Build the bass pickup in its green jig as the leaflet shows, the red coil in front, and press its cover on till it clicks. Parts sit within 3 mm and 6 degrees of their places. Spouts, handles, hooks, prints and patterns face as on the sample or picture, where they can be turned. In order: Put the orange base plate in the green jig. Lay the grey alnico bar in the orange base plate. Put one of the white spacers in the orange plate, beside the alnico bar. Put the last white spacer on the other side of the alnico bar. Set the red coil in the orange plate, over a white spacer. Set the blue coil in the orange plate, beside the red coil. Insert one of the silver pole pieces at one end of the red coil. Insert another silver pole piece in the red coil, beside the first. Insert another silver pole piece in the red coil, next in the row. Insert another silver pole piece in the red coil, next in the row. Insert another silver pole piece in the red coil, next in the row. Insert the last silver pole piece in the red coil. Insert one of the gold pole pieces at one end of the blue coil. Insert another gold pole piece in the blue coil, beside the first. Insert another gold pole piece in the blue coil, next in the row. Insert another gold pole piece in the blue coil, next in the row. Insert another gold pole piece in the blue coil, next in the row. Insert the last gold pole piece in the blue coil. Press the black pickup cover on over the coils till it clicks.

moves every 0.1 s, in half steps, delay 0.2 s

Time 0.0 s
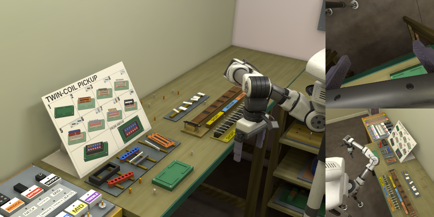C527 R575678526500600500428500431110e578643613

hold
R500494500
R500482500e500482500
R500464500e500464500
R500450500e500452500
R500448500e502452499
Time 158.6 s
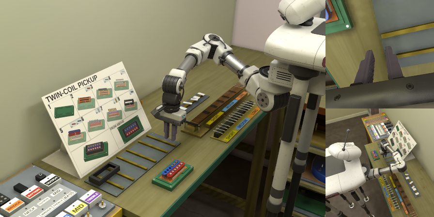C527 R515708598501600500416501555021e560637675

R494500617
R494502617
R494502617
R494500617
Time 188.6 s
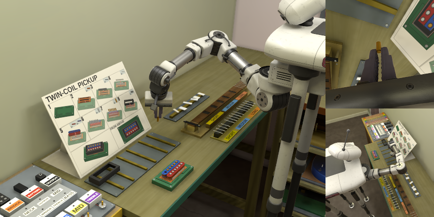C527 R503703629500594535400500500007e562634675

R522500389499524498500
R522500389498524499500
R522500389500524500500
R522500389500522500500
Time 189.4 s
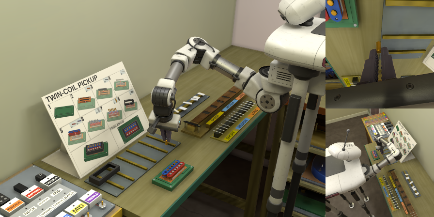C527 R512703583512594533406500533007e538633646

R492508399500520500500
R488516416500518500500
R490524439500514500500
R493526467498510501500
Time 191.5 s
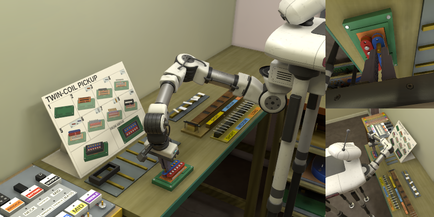C527 R511712552520594529416501555007e527642619

R501526504
R503526503
R503526503
R503524503
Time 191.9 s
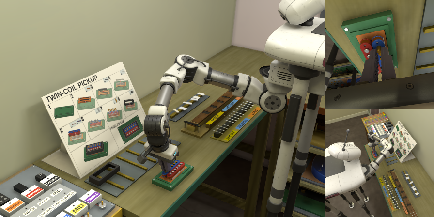C527 R511715552519594529416501555007e526643619

hold
hold
R501510502
R501500502499500498510
R500498500499500498506
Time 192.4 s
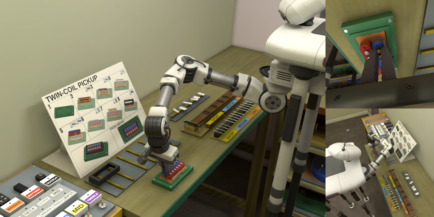C527 R511715552519594529416501555007e526643619

hold
hold
hold
hold
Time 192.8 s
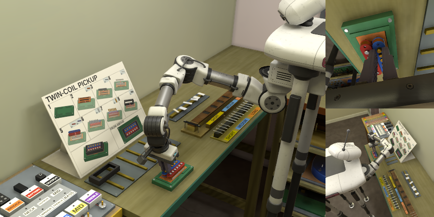C527 R511715552520594528416501555013e526643620

R500500500498500501500
R500496500491502506500
R498490501485502512500
R496488501475500517500
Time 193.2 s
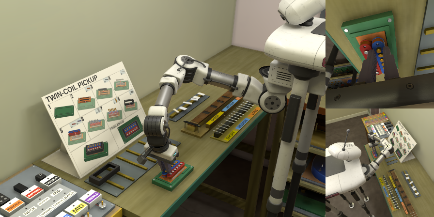C527 R511715552520594528416501555013e526643620

R492492500472500520500
R488498501470500520500
R486504502474500519500
R490510501482500511500
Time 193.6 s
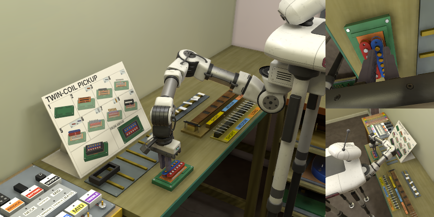C527 R510713552507599511416500555013e529641630

R496514499
R498514501
R500514500
R500520500
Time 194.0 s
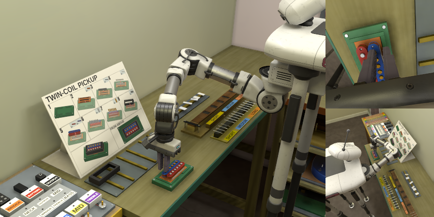C527 R508715552501600500416500555013e531642638

R500524500
R501524502
hold
hold
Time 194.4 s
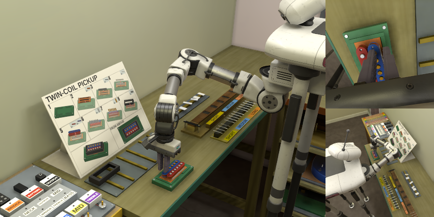C527 R508715552500600500416500555013e531643638

R501510502
R498496501
R480478501
R454460500501500502540
R425464499501500502540
R406480498500500500540
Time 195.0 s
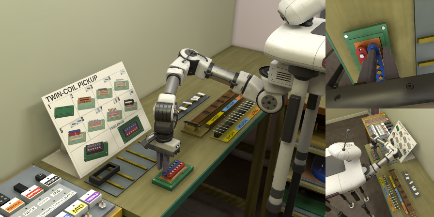C527 R506714552501600500416501555013e531642638

R397494500502500499540
R394498499500500500540
R394500499501500502527
R394504499
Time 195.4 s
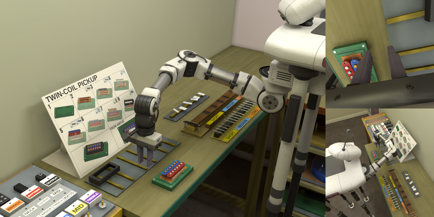C527 R489708552501600501416500555035e529643632

R401506499
R409508499
R425516499
R444522498
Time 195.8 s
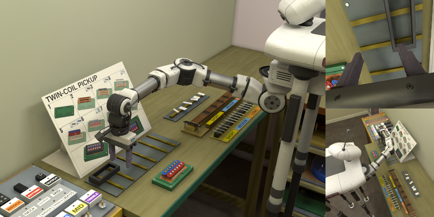C527 R467709552501600501416500555062e525647620

R469524500
R487520499
R498512501
R500506500500500500500
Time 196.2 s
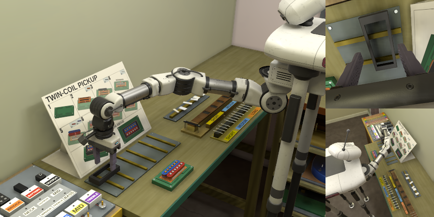C527 R455713552501600501416500555062e524652610

hold
hold
R499510498
R499520498
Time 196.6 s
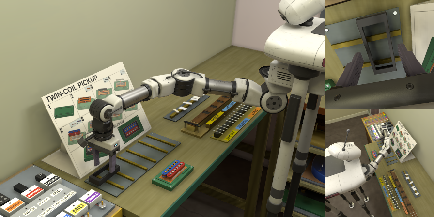C527 R455714552501600501416500555062e524653610

R500526500
R500524500
R500518500
R500512500
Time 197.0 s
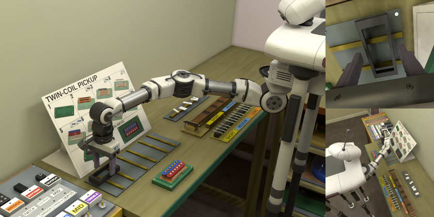C527 R455718552501600501416500555062e523655610

hold
hold
R500498500500500500482
hold
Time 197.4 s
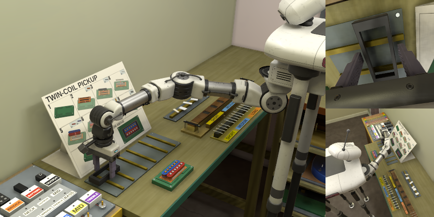C527 R455720552500600501416500555062e523656610

hold
hold
hold
hold
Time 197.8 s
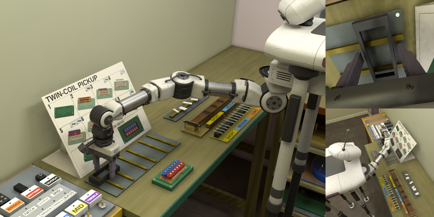C527 R455720552501600501416500555049e523656610

hold
R500488500500500500494
R504472499
R516450500
R534440503
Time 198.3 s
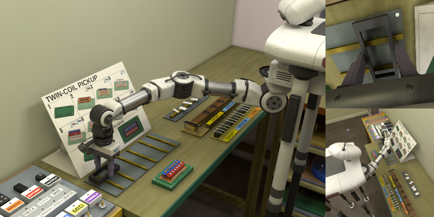C527 R455719552500600501416500555048e523656610

R562446508
R587464508
R602482510
R606492509
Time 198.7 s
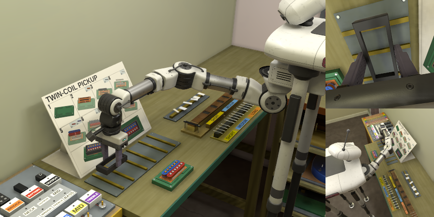C527 R464708552500600501416499555048e525649617

R608498509
R608500509
R608502509
R608502509
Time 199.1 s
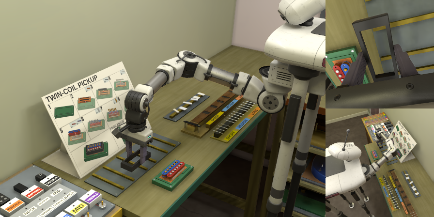C527 R486706554500600501416499555048e529642631

R601504508
R593506509
R576514507
R557520506
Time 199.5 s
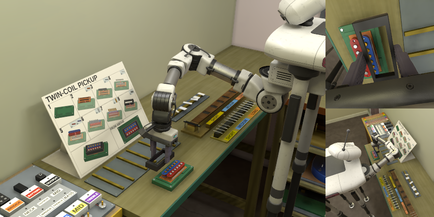C527 R507706556500600501416499555048e534638641

R532522502
R511520501
R500514500
hold
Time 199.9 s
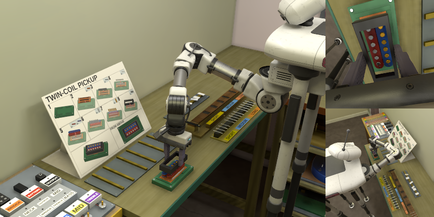C527 R517710557500600501416500555048e535638644

R499502498
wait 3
R500500500
R500504500
R500506500
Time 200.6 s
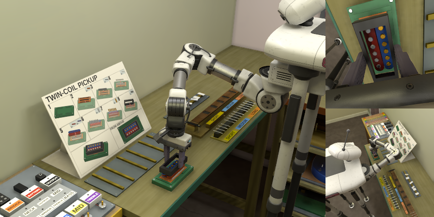C527 R517712557500600501416500555048e535639644

R500510500
R500512500501502502500
R500512500
R501512502500500500500
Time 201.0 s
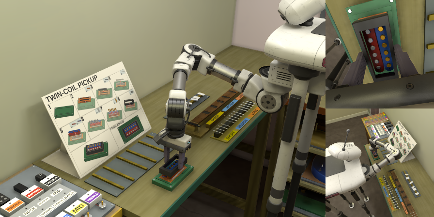C527 R517714557500600501417500555048e535639644

R501512502
R500512500
R499512498
R500512500
